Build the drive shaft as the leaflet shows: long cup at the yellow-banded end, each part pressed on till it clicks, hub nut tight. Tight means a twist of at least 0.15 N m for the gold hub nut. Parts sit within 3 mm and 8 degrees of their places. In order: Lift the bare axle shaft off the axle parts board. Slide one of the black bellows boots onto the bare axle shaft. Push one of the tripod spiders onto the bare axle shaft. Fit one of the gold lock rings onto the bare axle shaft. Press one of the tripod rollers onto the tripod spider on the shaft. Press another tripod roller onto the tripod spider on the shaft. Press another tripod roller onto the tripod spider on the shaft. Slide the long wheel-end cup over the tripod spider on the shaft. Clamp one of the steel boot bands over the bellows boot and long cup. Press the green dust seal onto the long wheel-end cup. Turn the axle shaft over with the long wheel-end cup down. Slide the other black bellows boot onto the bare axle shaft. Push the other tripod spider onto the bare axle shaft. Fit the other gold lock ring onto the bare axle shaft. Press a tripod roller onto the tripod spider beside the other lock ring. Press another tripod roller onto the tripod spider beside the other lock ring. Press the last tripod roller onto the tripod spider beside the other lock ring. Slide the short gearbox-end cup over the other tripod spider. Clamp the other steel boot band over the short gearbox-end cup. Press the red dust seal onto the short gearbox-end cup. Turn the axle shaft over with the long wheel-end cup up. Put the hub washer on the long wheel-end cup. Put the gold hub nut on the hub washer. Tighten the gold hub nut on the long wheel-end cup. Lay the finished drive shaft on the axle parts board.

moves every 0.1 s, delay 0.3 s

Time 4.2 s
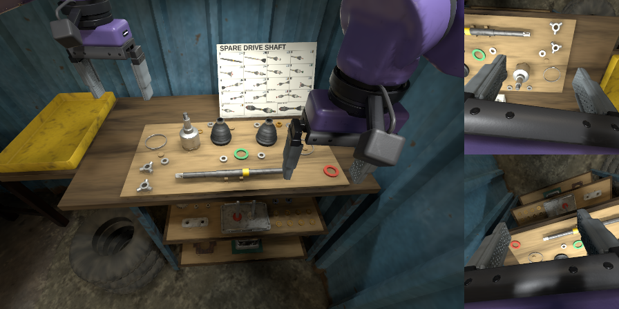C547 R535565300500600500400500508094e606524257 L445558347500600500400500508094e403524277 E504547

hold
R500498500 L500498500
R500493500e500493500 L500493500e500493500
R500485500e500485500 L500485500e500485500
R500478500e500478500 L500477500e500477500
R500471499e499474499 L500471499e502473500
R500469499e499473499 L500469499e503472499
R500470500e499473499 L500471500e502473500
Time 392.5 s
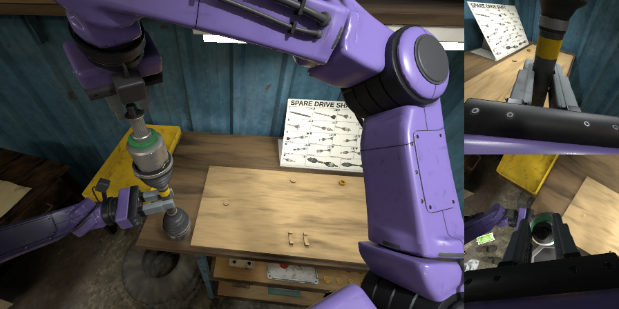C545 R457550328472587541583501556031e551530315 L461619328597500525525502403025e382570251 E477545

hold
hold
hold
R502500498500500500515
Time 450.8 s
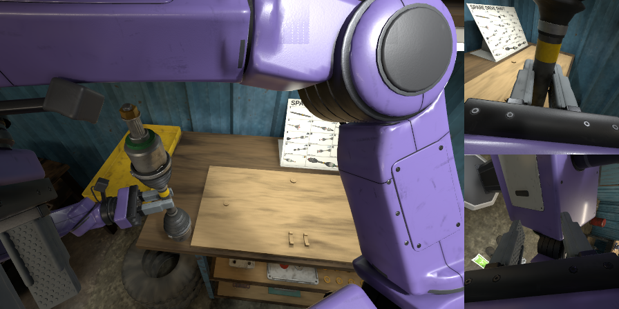C545 R468548256537571440533430437052e529518295 L461618328597499524524502403025e382570251 E477545

R521541563527478507500e516493497
R513539561532474508500
R506532558534472508500
R500524555535470507500
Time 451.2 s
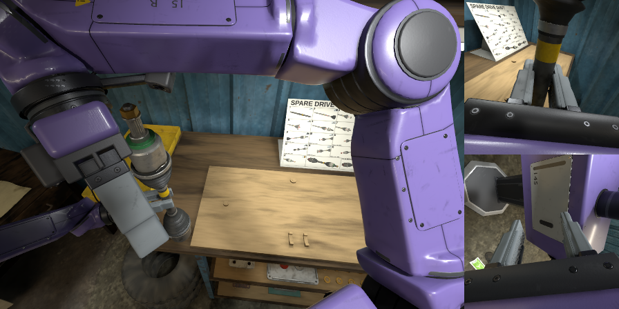C545 R480556276543579456548438438052e539521303 L461618327597500524524502403025e382569250 E477545

R494515550534469507500
R488506544534469506500
R481496536534468505500e503492489
R476485526534468504500
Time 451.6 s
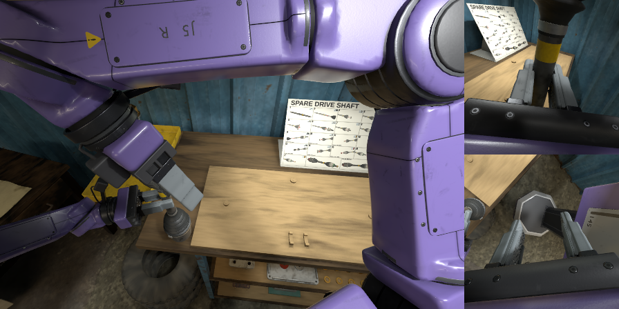C545 R482567297542591504574468440052e543518300 L461618327597499524524502403025e382570251 E477545

R471477519534468503500
R469472514534468503500
R468470512533469503500
R468470511532469503500
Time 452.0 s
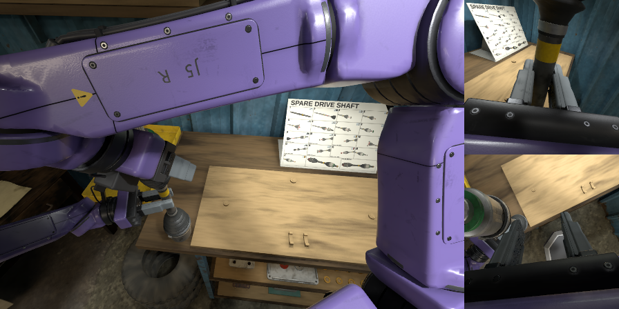C545 R476566309526581552593492465052e544515296 L461618327597499524524502403025e382570250 E477545

R472476514528474503500
R477487520521480502500
R484498525513488501500 L501497499500500500500
R489506528 L500497499
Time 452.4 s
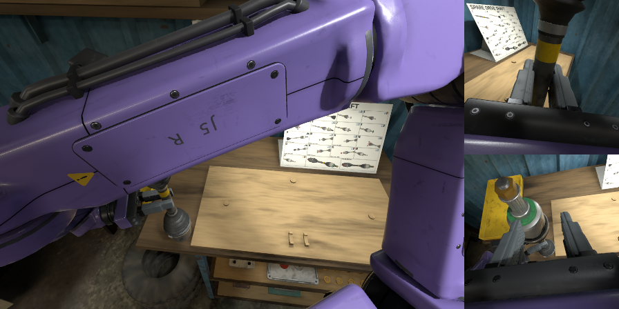C545 R464556314499555584600502501052e545511290 L461618328597499524524502403025e382570251 E477545

R494510526
R496509521
R498507515
R499503508
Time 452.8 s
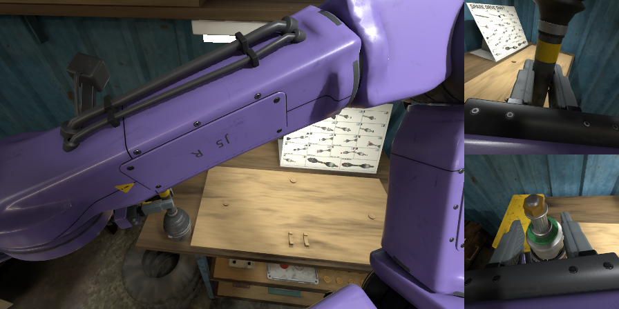C545 R459556323486542590599501515052e546512292 L461618327597500524524502403025e382569250 E477545

R500501504
hold
R501500499500500501460
R501499498500500501460
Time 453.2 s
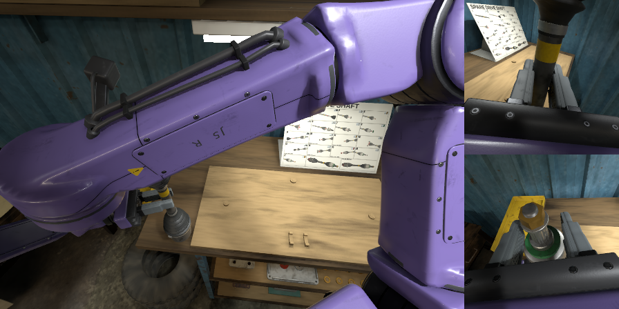C545 R458558329486541590599501515052e545514296 L461618327597499524524502403025e382570250 E477545

R501499498500500500460
R502500498500500500471
hold
hold
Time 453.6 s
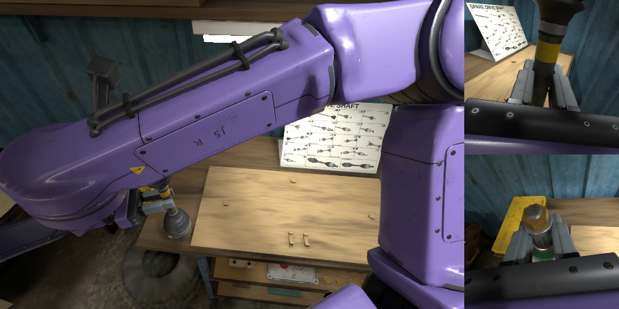C545 R458558329485541590599502515028e545515296 L462618327597500524524502403025e382569250 E477545

hold
hold
hold
hold
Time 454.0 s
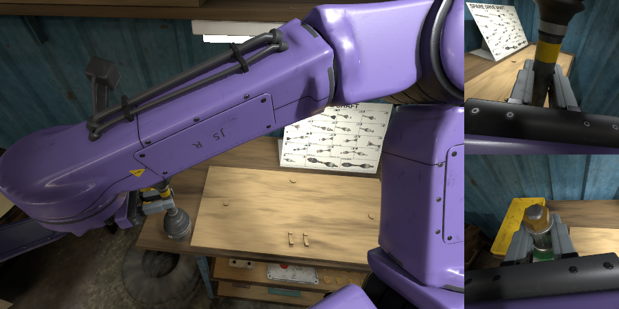C545 R458558329486540591599501515027e545514296 L462618328597500524524502403025e382569251 E477545

hold
hold
hold
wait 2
R500501498497500501510
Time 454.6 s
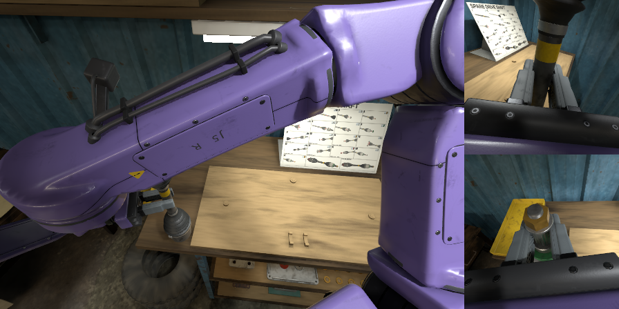C545 R458558329486539591599501515025e545514295 L462618328597500524524502403025e382569251 E477545

R500501498497500501509
hold
hold
R501499498500500500500
R501499498504500501500
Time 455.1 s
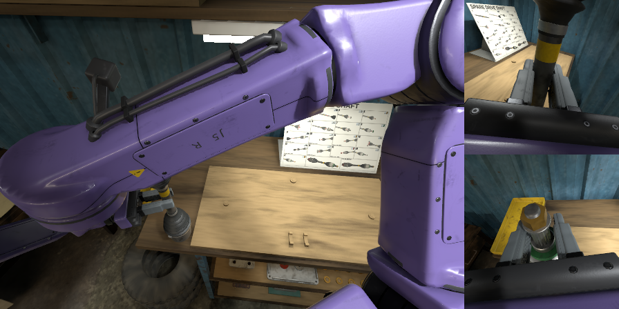C545 R458558329486540591599501515034e545514296 L461618327597499524524502403025e382569250 E477545

R501499497508500502500
R500499497511500502500
R500499497512500502500
hold
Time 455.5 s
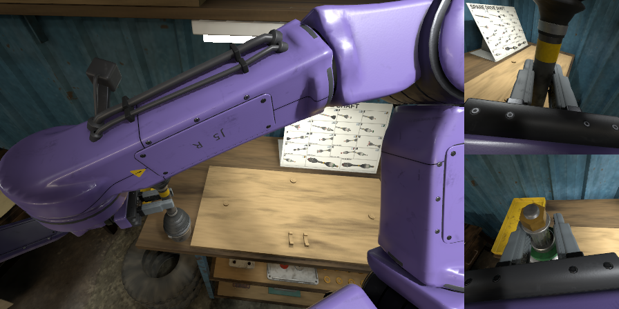C545 R458558329485539591599502515034e545515296 L461618327597499524524502403025e382570250 E477545

R500499498504500501500
hold
R501499498501500500466
hold
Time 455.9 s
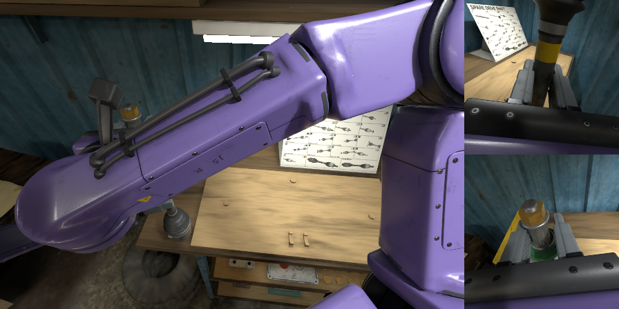C545 R458558329484527595599503515034e543513293 L461618328597499524524502403025e382570251 E477545

hold
hold
hold
hold
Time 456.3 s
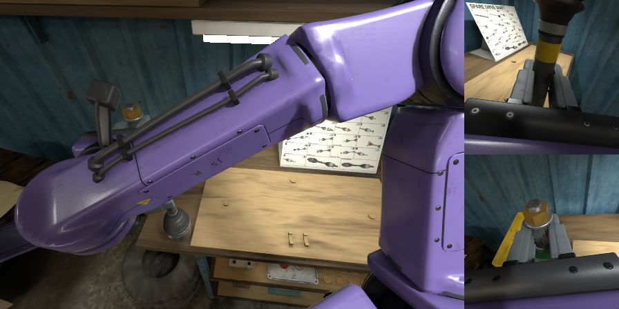C545 R457558329485526595599501516023e542513292 L461618327597500524524502403025e382569251 E477545

hold
hold
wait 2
L499502499500500500538
hold
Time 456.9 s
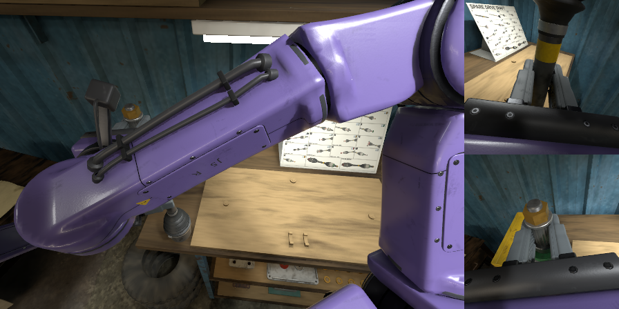C545 R457558329485526595599501516023e542513292 L461618327597500524524502403025e382569251 E477545

hold
hold
L497501499
L491501498
L478500494
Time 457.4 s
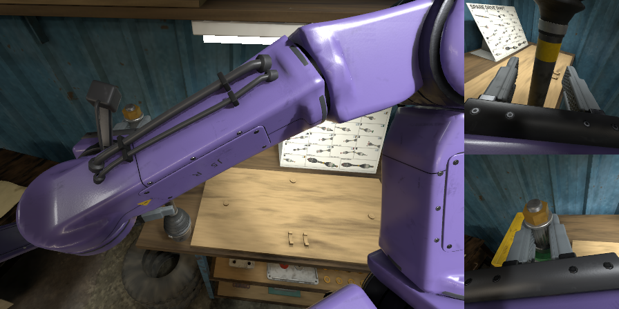C545 R458558329485525596599501516023e542513293 L461618328597500524524502403063e382570251 E477545

L462500490
L449500487
L442501485
R500501500 L448501487
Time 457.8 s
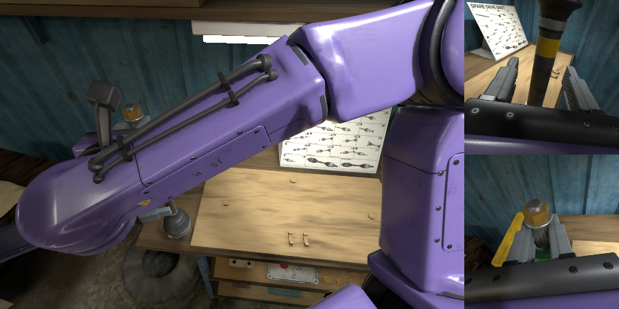C545 R458558329485525595599501515023e542513293 L458618327597500524524502403063e381570250 E477545

R502501501498500502500 L462501490
R508501503498501503500 L479500495
R516501507497502505500 L491500498
R526502511496503508500
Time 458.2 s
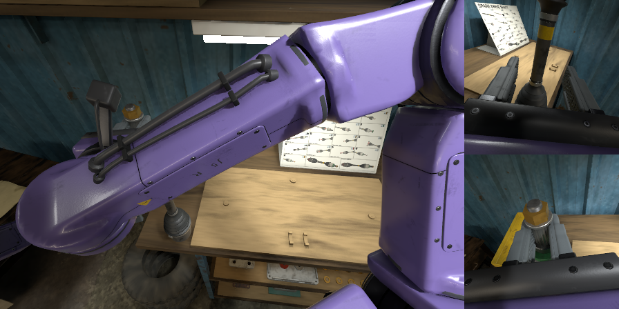C545 R458558329485525596599501516023e542513293 L440619322597500525525502403063e377569242 E477545

R536503516495504510500
R544505519494506512500
R549507522493508513500
R551510523492509513500
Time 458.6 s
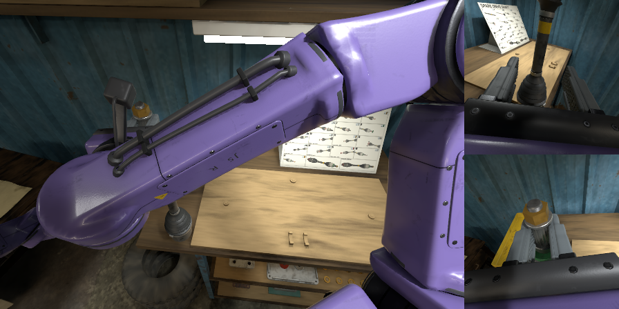C545 R462558331485526595599505515023e547513295 L434619321597500524524502403063e376570240 E477545

R550512523491509513500
R549515522491509513500e551519509
R549517521491509513500
R548519520491509513500
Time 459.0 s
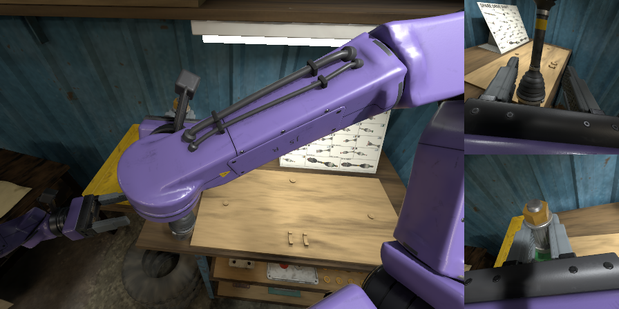C545 R478559337488530595598519507023e563516299 L434619321597500524524502403063e375570240 E477545

R546521520490509512500
R545523520490509512500
R543525519490509512500
R542526518490508512500e547549501
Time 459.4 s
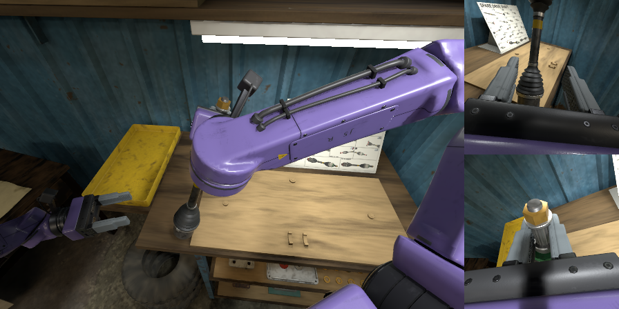C545 R496564345493537593594533495023e581524302 L434619321597500524524502403063e375570240 E477545

R541528517490508512500e545556500 L498500499500500500500
R540530517490507511500
R539531516489507511500
R537533515489507511500
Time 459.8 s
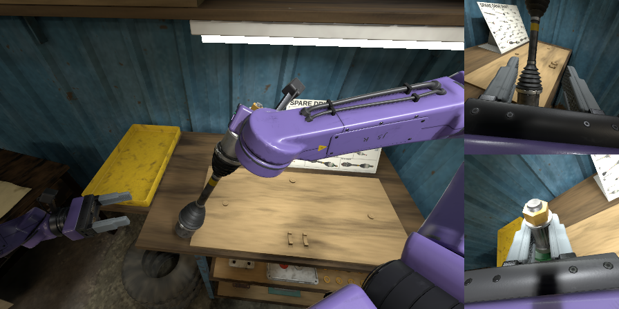C545 R513573352497546588588544480023e597537302 L434619321597500524524502403063e375570239 E477545

R535533514489507511500
R534534513489507511500
R533535513489506511500
R532537513489506511500
